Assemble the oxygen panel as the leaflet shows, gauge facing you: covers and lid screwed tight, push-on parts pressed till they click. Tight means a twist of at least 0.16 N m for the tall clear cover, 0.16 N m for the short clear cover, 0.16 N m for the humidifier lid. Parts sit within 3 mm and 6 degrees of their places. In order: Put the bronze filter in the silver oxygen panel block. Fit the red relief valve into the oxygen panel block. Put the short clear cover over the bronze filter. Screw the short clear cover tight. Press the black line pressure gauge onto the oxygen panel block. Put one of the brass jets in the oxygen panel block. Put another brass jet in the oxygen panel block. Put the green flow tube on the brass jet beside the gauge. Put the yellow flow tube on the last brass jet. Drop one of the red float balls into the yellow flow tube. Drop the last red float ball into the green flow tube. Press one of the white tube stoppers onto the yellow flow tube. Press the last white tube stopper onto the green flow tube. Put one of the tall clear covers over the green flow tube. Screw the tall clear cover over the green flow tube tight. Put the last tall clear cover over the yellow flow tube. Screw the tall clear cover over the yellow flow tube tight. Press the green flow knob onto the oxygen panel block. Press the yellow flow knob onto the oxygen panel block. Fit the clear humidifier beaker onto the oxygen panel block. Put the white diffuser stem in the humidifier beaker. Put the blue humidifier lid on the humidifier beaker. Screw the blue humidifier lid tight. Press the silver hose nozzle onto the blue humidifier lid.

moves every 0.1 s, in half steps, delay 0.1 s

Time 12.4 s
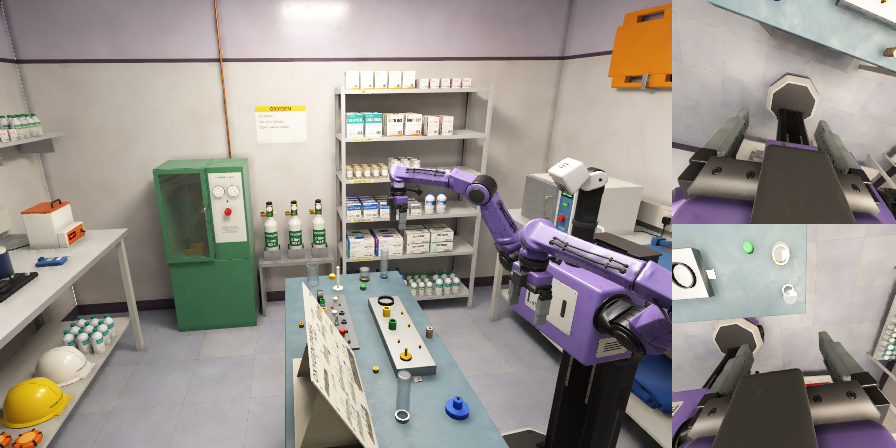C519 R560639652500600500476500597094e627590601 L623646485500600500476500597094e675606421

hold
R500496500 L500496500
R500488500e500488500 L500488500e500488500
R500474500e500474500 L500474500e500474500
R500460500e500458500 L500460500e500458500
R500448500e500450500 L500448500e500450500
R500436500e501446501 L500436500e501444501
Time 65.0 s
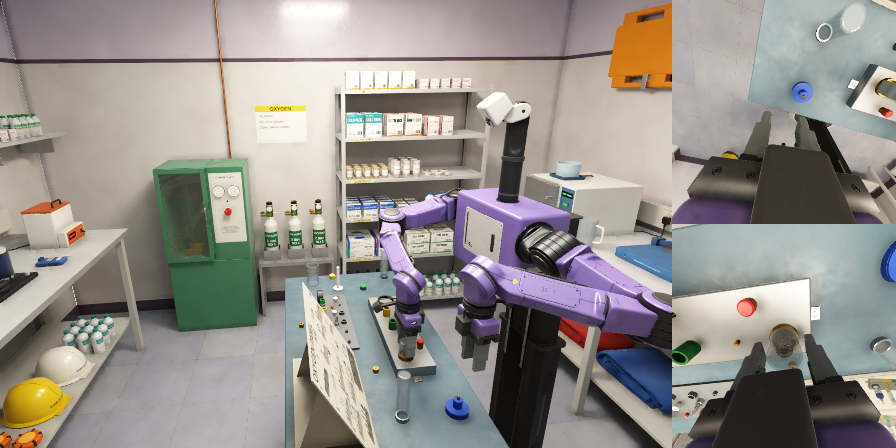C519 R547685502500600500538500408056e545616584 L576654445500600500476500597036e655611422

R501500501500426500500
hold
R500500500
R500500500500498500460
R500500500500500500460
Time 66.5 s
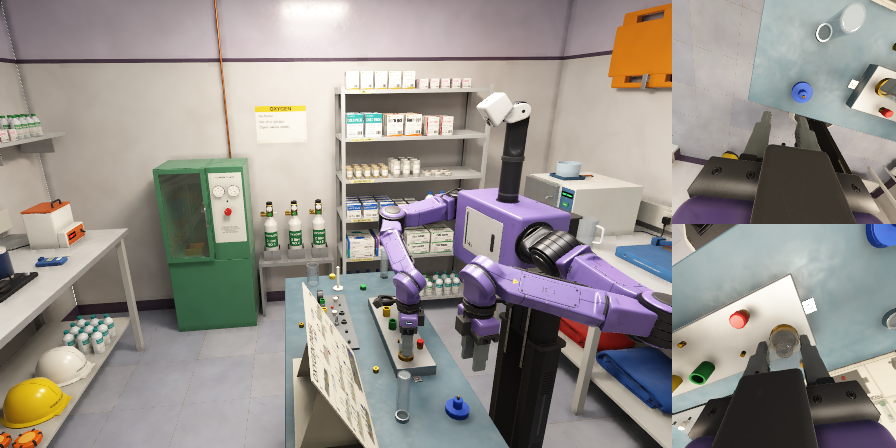C519 R548685502500600500470500405044e545611583 L576654445500600500476500597036e655611422

R500500500500644500500
R500500500500644500500e503468494
R500500500500644500500
R500500500500644500500e507464487
R500500500500644500500e509460489
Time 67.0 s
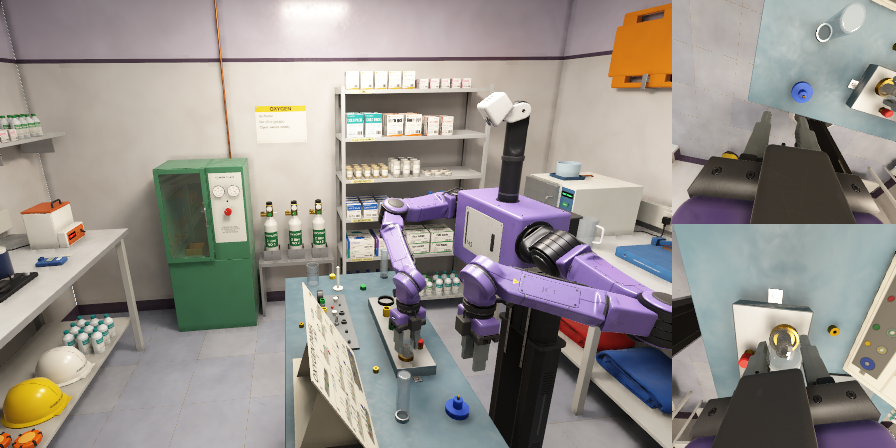C519 R548686502500600500405500469044e545605582 L576654445500600500476500597036e655611422

R500500500500644500500
R500500500500644500500e511462486
R500500500500642500500
R500500500500644500500e516462485
R500500500500644500500
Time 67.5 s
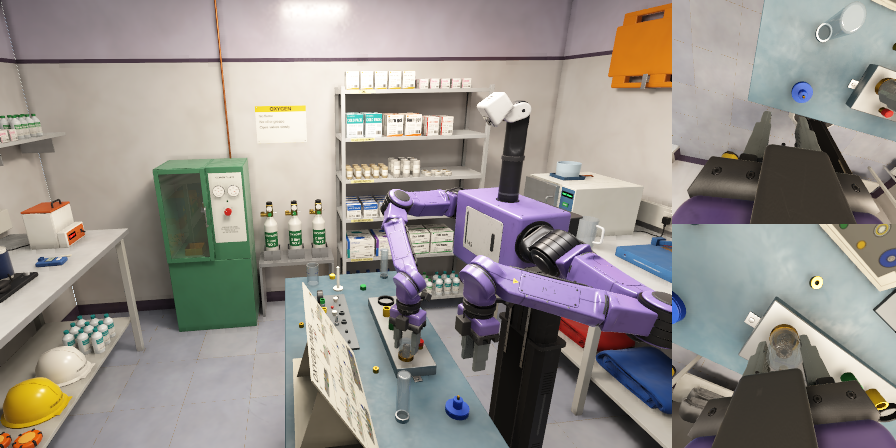C519 R548686502500600500425500566044e548597578 L576654445500600500476500597036e655611422

R500500500500644500500e520464480
R500500500500644500500
R501500499500644500500
R501500499500644500500e528464475
R501500499500618500500
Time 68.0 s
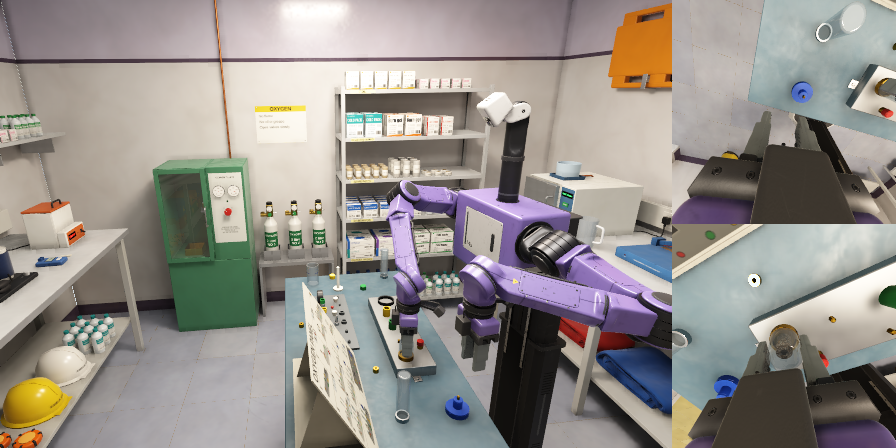C519 R547686502500600500520500598044e552588574 L576654445500600500476500597036e655611422

R500500500500574500500
hold
hold
hold
hold
R501498499500500500512
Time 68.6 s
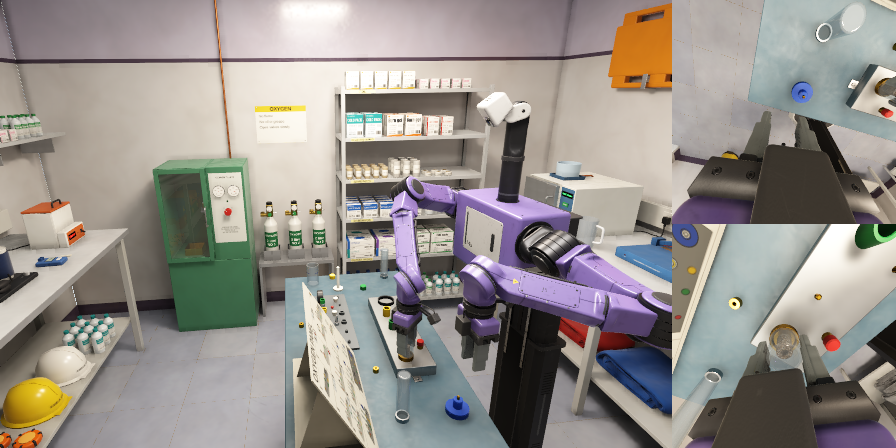C519 R547686502500600500559500581044e556584571 L576654445500600500476500597036e655611422

hold
hold
hold
R500500503500474500500
R500500503500430500500
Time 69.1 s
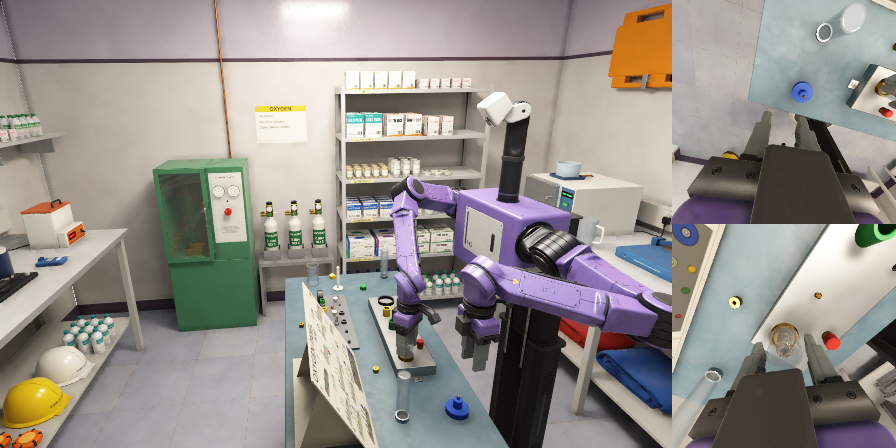C519 R548686501500600500559500581056e556584571 L576654445500600500476500597036e655611422

R500500503500388500500e473530524
R500500500500366500500
R500502500500358500500e470544527
R497502500500356500500
R499500501500356500500e476544524
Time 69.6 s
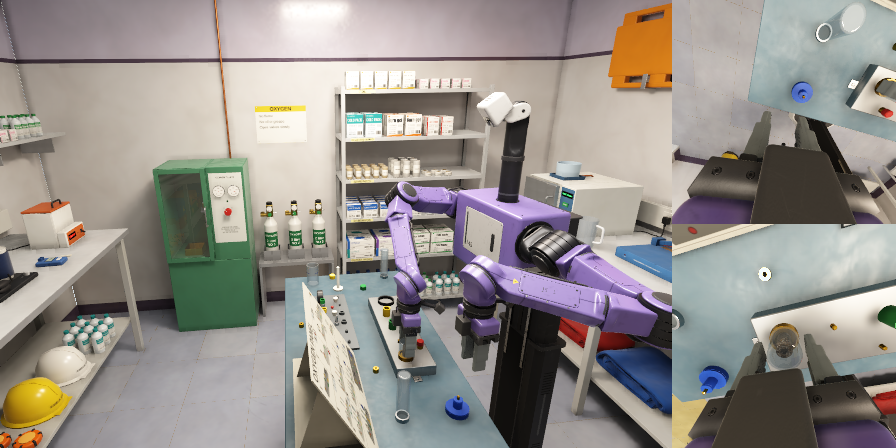C519 R548686502500600500481500598056e551590575 L576654445500600500476500597036e655611422

R499500501500356500500
R500500500500358500500e482546521
R500500500500358500500
R500500500500358500500e487542515
R500500500500356500500
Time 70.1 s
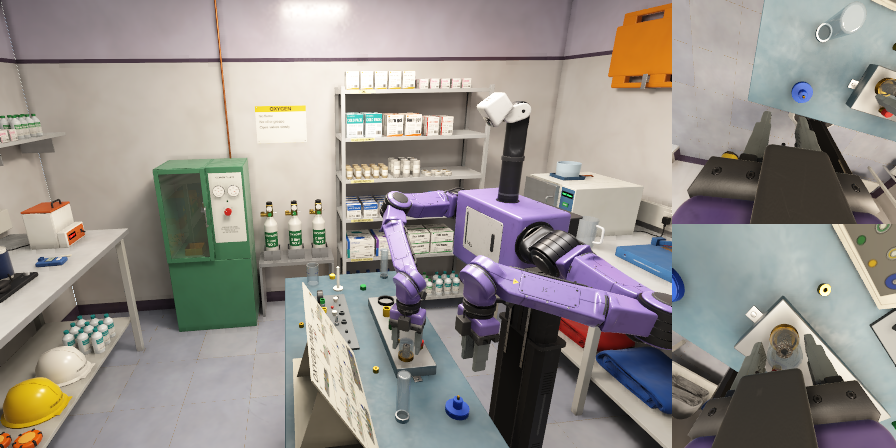C519 R548685502500600500403500523056e546600580 L576654445500600500476500597036e655611422

R500502500500356500500e491542511
R500502500499356501500
R500500500499356501500e493544516
R500500500499356501500
R501500501501356501500e499540507
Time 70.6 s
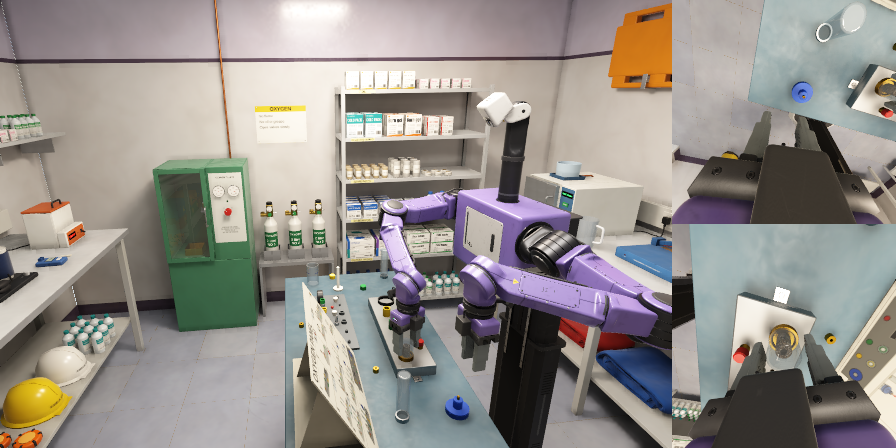C519 R548686501500600500424500435056e545607582 L576654445500600500476500597036e655611422

R499500501501356501500
R499500501500358500500e500534508
R500502500500358500500
R500500500500356500500e501536507
R501500501500356500500
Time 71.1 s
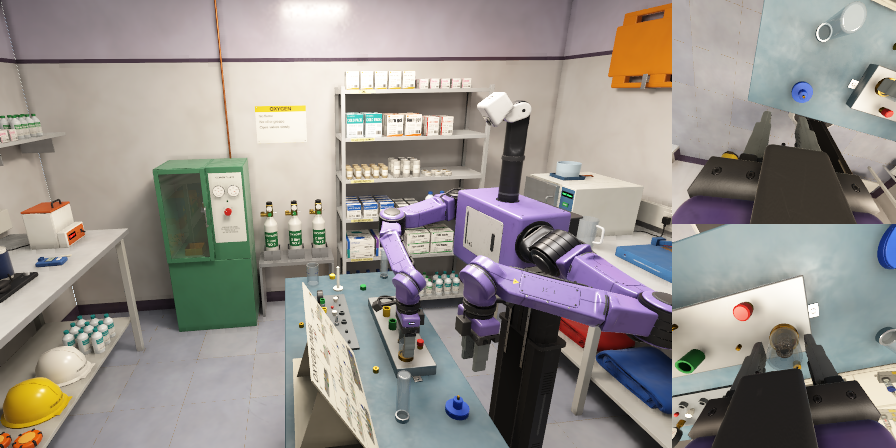C519 R548686502500600500518500402056e545614584 L576654445500600500476500597036e655611422

R501500501500380500500e503532506
R501500501500426500500
R500500500
hold
R500500500500500500460
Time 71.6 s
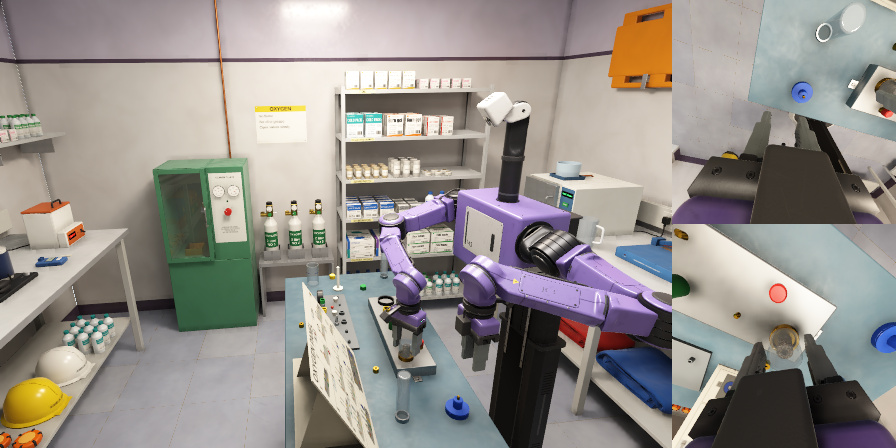C519 R548686502500600500574500432056e545619585 L576654445500600500476500597036e655611422

R500500500500500500460
R500500500500500500460
R500500500500500500490
R500500500500526500490
R500500500500570500490
R500500500500612500500e497478500
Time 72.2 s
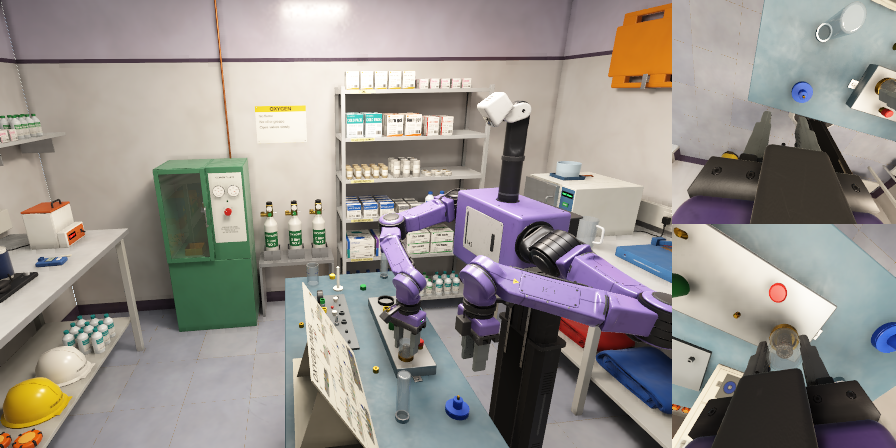C519 R548686502500600500569500428043e545618584 L576654445500600500476500597036e655611422

R500500500500634500500
R500500500499642501500e497472500
R500500500500644500500
R500500500500644500500e500468492
R500500500500644500500
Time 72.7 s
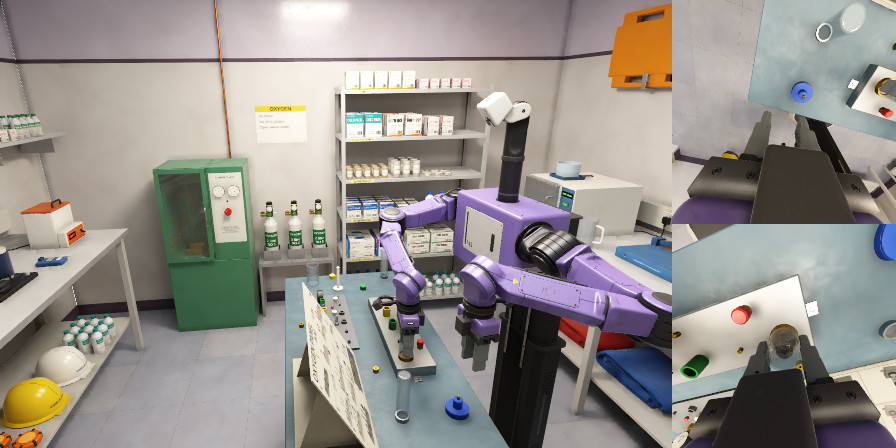C519 R548686502500600500480500402043e545611583 L576654445500600500476500597036e655611422

R500500500500644500500e501468496
R500500500500644500500
R500500500500644500500e504468490
R500500500500644500500
R500500500500644500500e507466487
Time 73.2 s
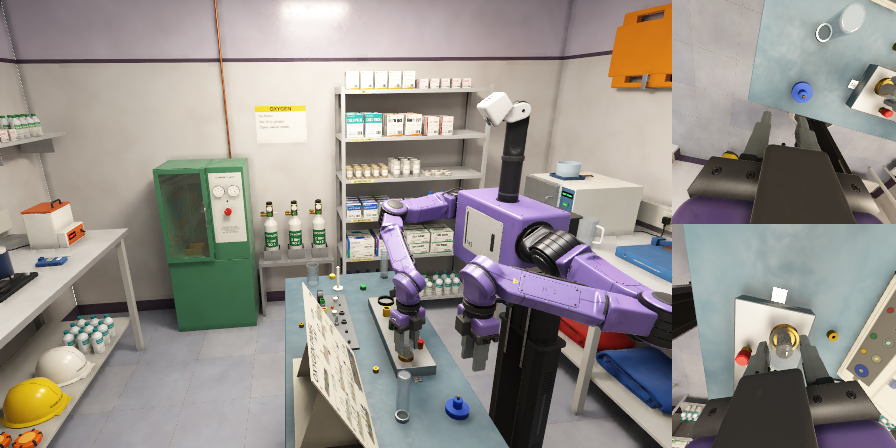C519 R548686502500600500409500459043e545605582 L576654445500600500476500597036e655611422

R500500500500644500500
R500500500500644500500e511460486
R500500500500644500500
R500500500500644500500e514464483
R500500500500644500500
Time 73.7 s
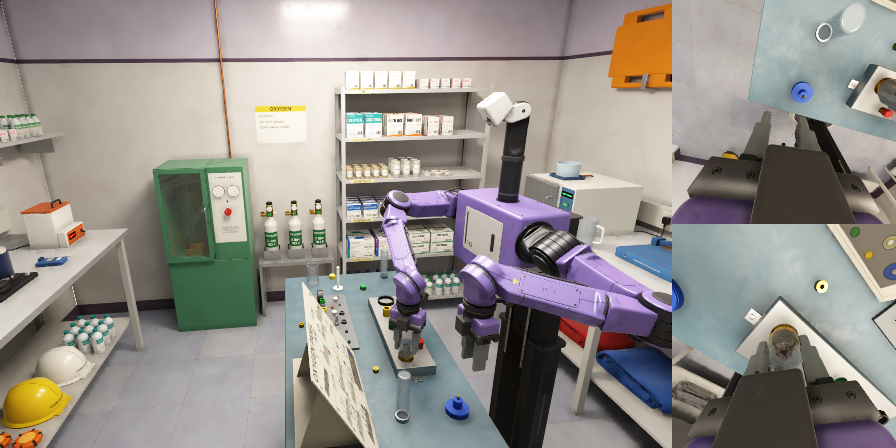C519 R548686502500600500425500566043e548595578 L576654445500600500476500597036e655611422

R500500500500644500500
R500498500500644500500e523460477
R500498500500644500500
R500498500500642500500
R500498500500618500500e524470479
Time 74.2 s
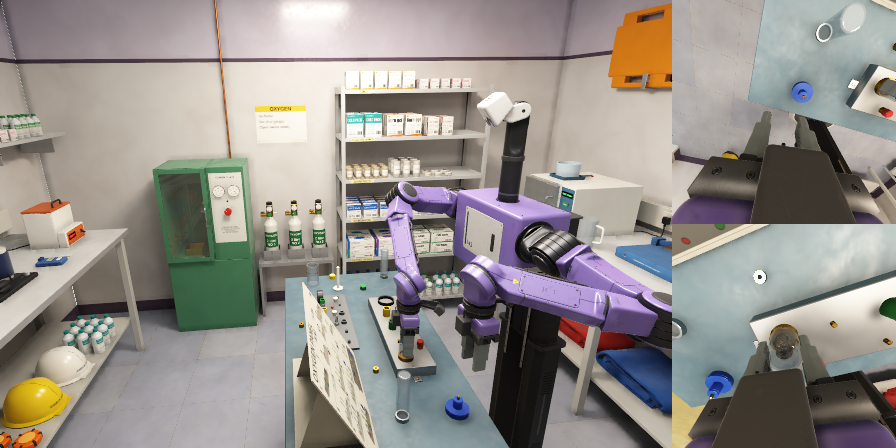C519 R548686502500600500510500600043e552589574 L576654445500600500476500597036e655611422

R500498500500574500500
hold
hold
hold
hold
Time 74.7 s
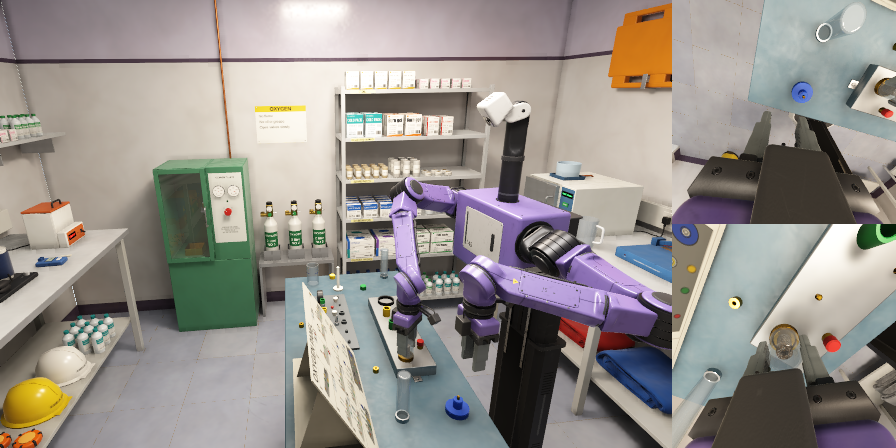C519 R548686502500600500558500581043e555585572 L576654445500600500476500597036e655611422

hold
hold
hold
R500496500
hold
hold
R500496500500524500500
R500496500500544500500
R500496500500544500500
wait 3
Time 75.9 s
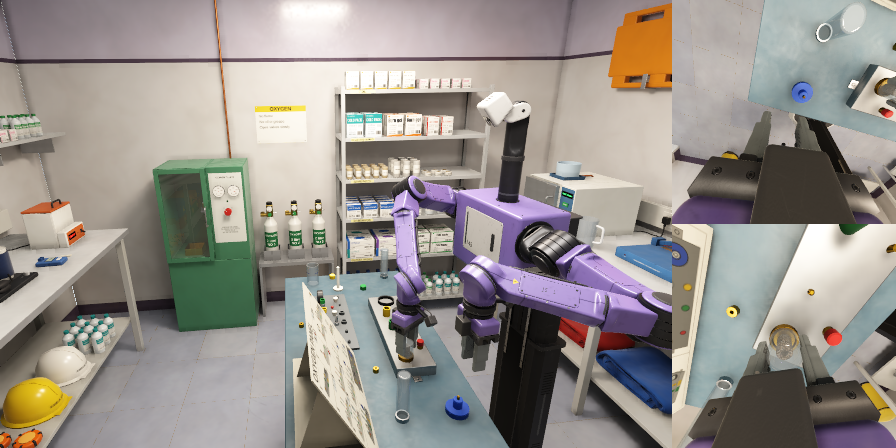C519 R547686502500600500571500570044e557583570 L576654445500600500476500597036e655611422

hold
hold
hold
R501496499499508499516
hold
R501498501500506500500
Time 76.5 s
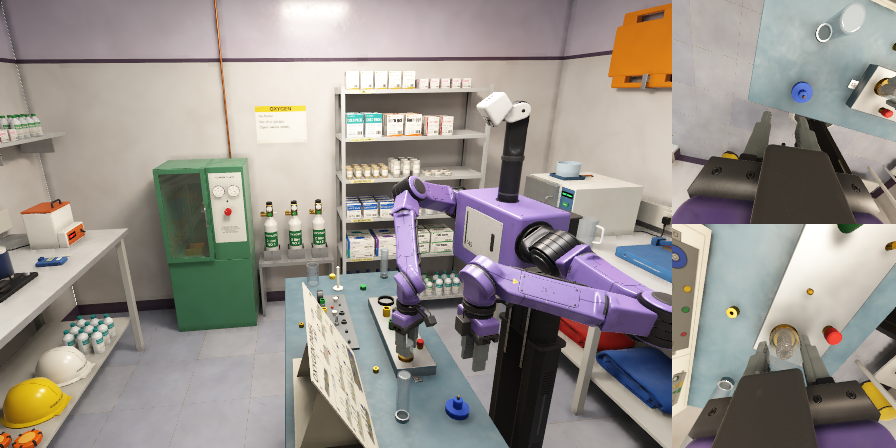C519 R547686501500600500573500568059e557583570 L576654445500600500476500597036e655611422

hold
R500488503
R501464501
R496432507500496500500e498462527
R489406517500486500500e494452542
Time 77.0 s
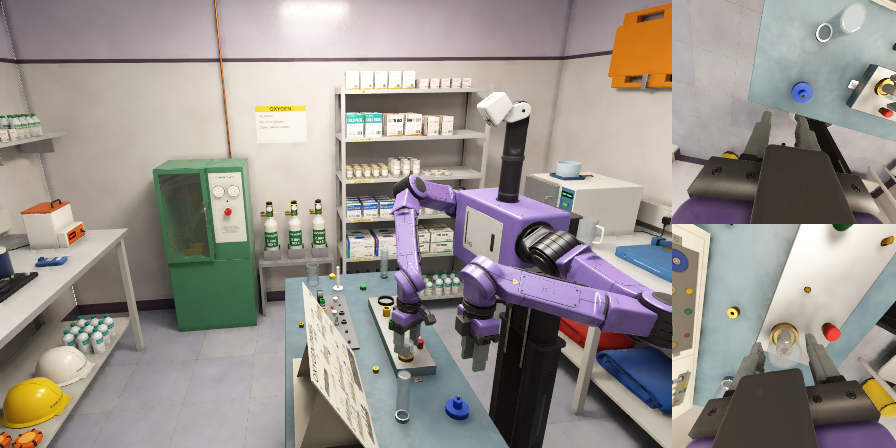C519 R547684502500600500574500567059e557582571 L576654445500600500476500597036e655611422

R469400539500476500500e483450565
R443414570500466500500e471456588
R420442599501462499500e461472603
R407468617501462499500e457488613
R402488623501464499509e460502613
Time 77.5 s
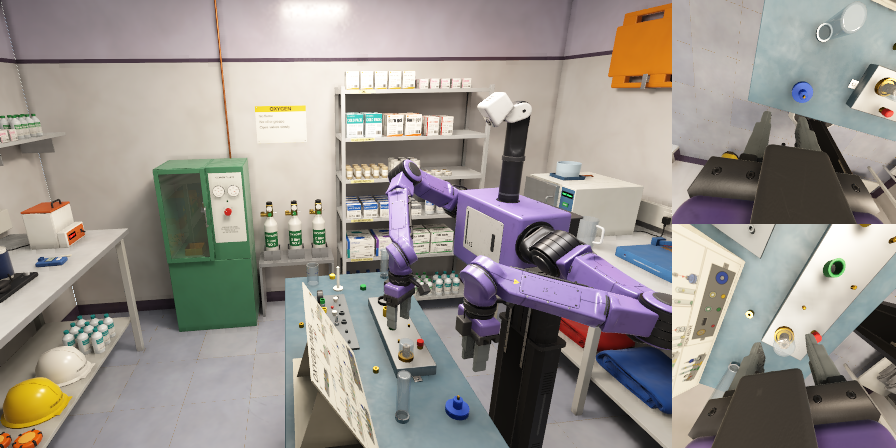C519 R540666511499600499562501578059e553572585 L576654445500600500476500597036e655611422

R400500624501466499500e464512612
R400508624503466500500e470520609
R402512625503468500500e474526602
R402516625501468501500e481530597
R402518625500470500500e485534593
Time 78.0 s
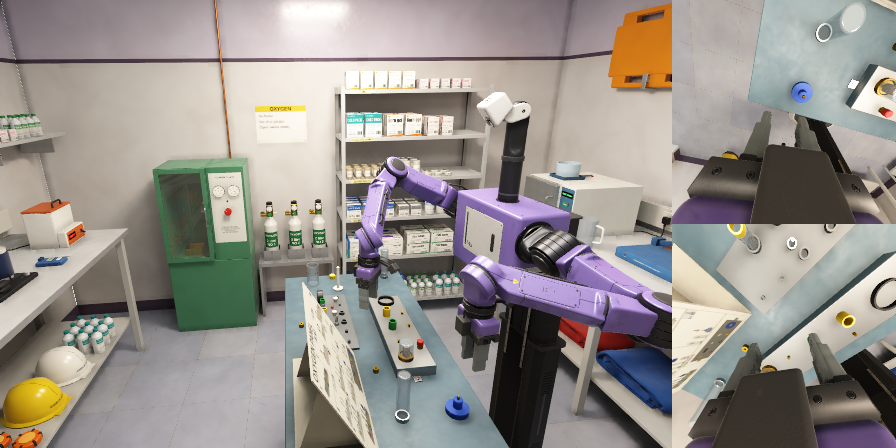C519 R520665536500600500541500591068e546574608 L576654445500600500476500597036e655611422

R402520623500470500500e490538586
R402520623501470501500e493540578
R402522623501468501500e495544569
R403522621501466501500e498544561
R406524621501464499500e498546549
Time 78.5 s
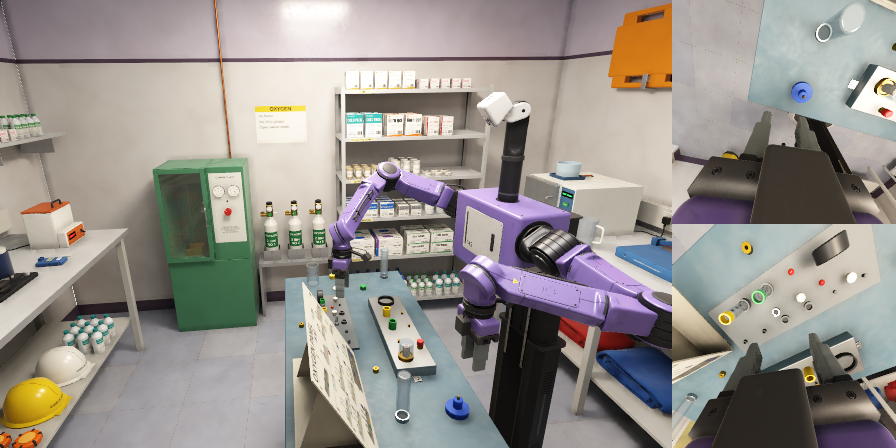C519 R499669562500600499519501598068e544582626 L576654445500600500476500597036e655611422

R409526615501462501500e497548540
R422528600501464501500e497544528
R442530572501468501500e496540516
R466524542501476501500
R484516518
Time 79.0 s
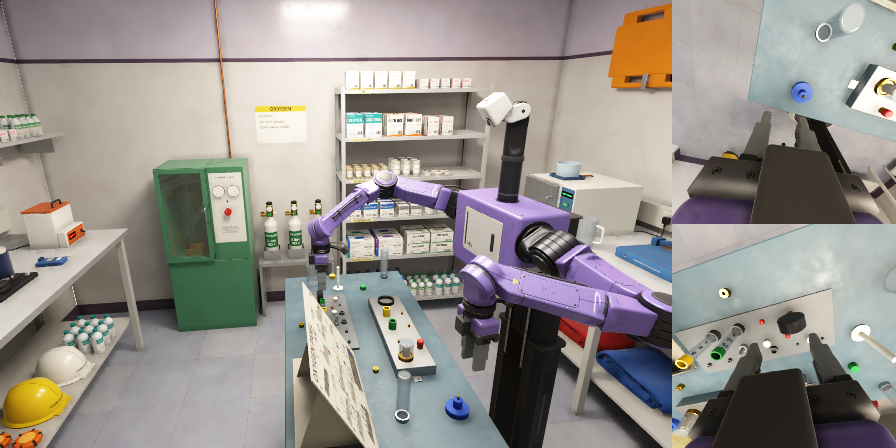C519 R481675585500600500493500600068e543592634 L576654445500600500476500597036e655611422

hold
R500500500500498500500
hold
hold
R500518500
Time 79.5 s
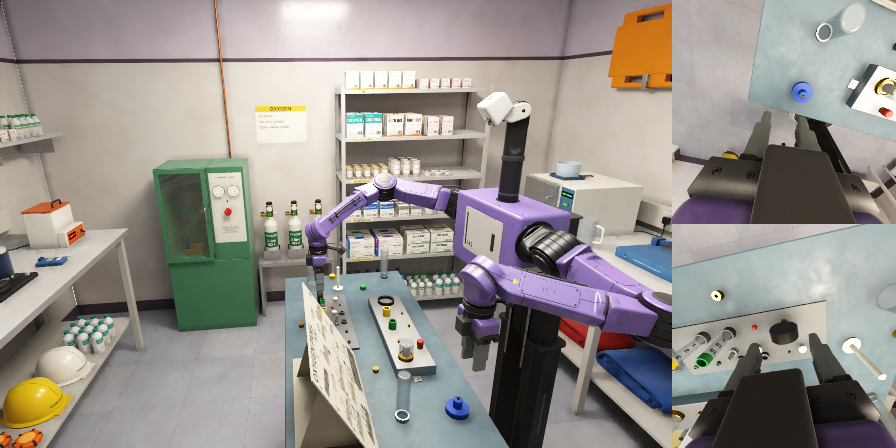C519 R479677587500600500486500599068e543594634 L576654445500600500476500597036e655611422

R500536500
R501558499
R501564499
R500562500
R501554501
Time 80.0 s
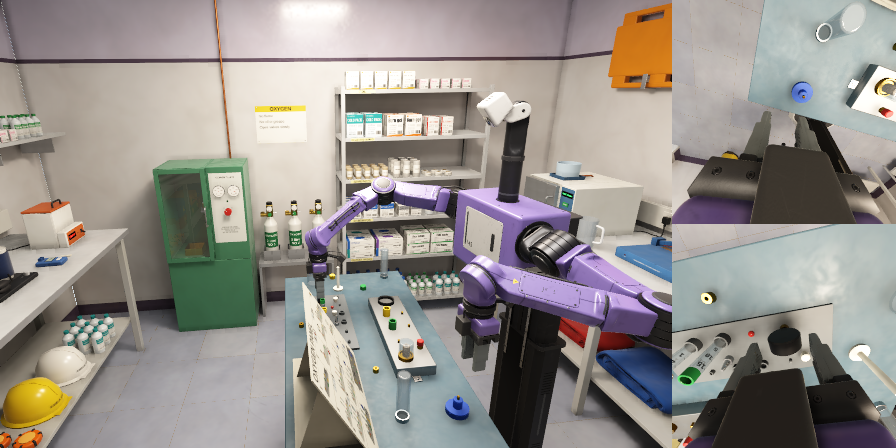C519 R479686587501600500486500599068e542597633 L576654445500600500476500597036e655611422

R501534501
hold
R500504500
R500502500499500501460
R500500500499500501460
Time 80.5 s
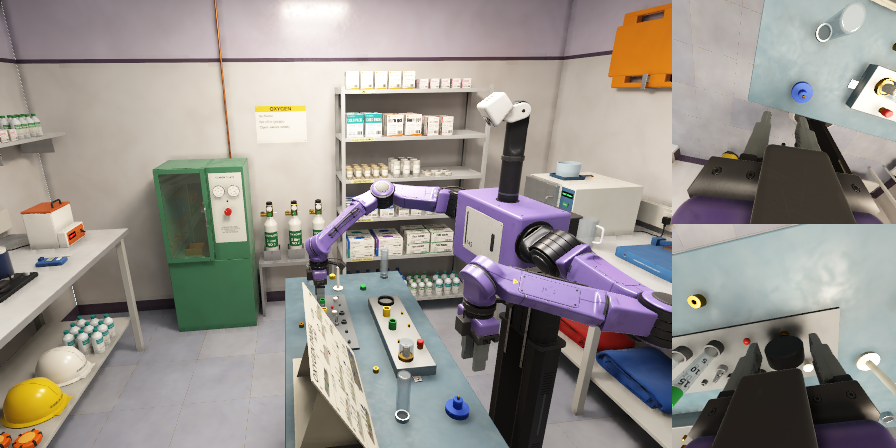C519 R480691587500600500486500599068e541600631 L576654445500600500476500597036e655611422

R500500500500500500460
R500498500500500500490
R500500500500500500490
R500500500500500500490
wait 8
R501482499e504496510
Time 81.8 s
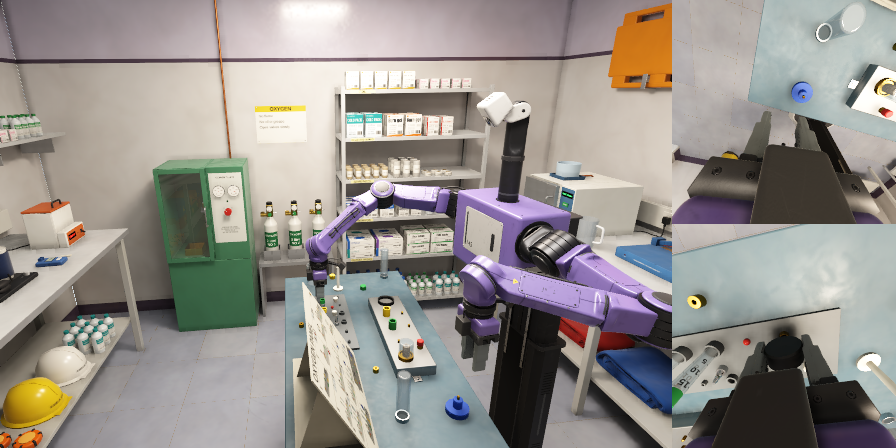C519 R479692587500600500486500599049e541600631 L576654445500600500476500597036e655611422

R507464493
R528454472
R555456445500500500500
R582466416
R600474399e502462482
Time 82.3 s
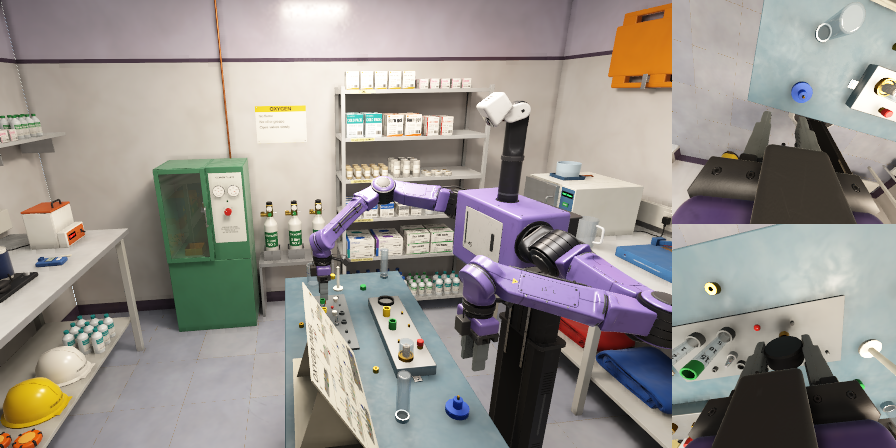C519 R487684580499600500487500599049e542594633 L576654445500600500476500597036e655611422

R611482387e499464467
R612486386e497468458
R614488385e497466443
R615488386e498470435
R615490383e499474425
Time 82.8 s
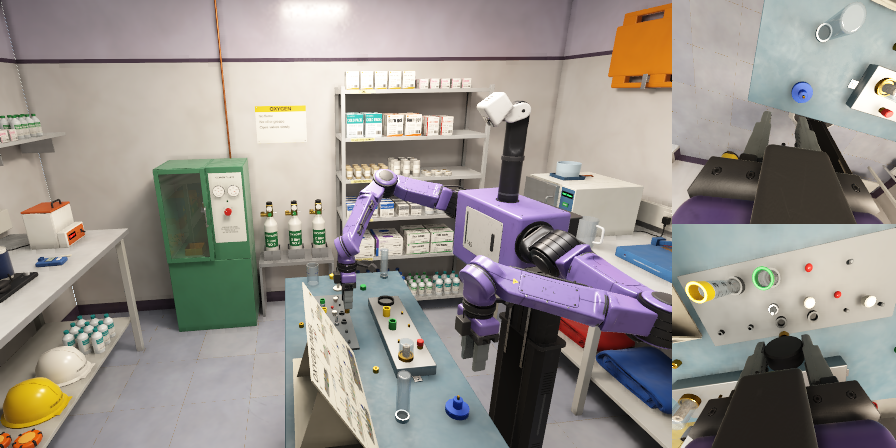C519 R507681558500600500487500599049e542588626 L576654445500600500476500597036e655611422

R615490383e502474417
R614492385e505480408
R612494386e509482404
R611496390e513490402
R604500397500502500500e517494404
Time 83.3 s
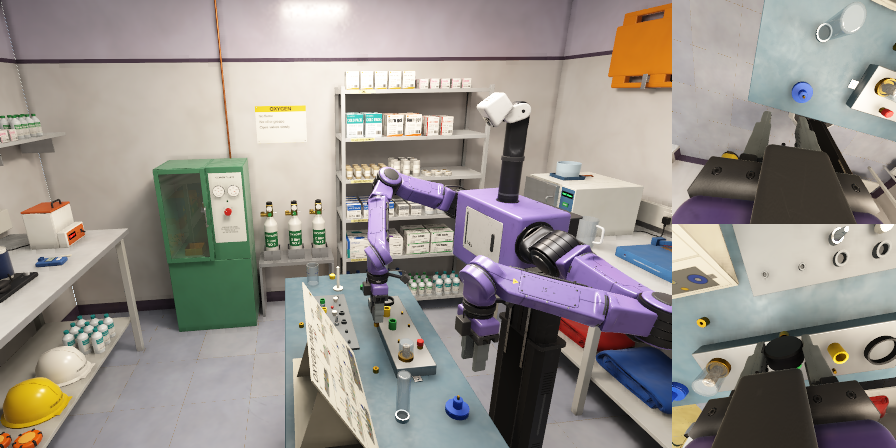C519 R531680534500600500487499599049e542583608 L576654445500600500476500597036e655611422

R581508420
R555514445
R527514473
R510508490
hold
